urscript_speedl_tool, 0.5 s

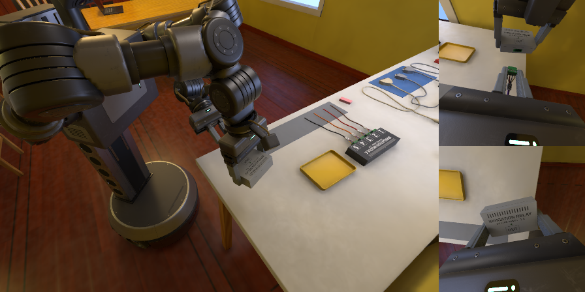R 57 411 321, 18 98 -7, -68 7 -73, 90. L 5 417 406, 53 41 -74, -83 9 -55, 19. Camera 556, -3 72 69, 100 5 0

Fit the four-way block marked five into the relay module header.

speedl(in_tool([-0.015, 0.006, -0.022, -0.08, 0.08, 0.43]), a=5) # right
rq_move(70) # right
speedl(in_tool([0.034, 0.014, 0.033, 0.00, 0.03, 0.00]), a=5) # left
rq_move(255) # left
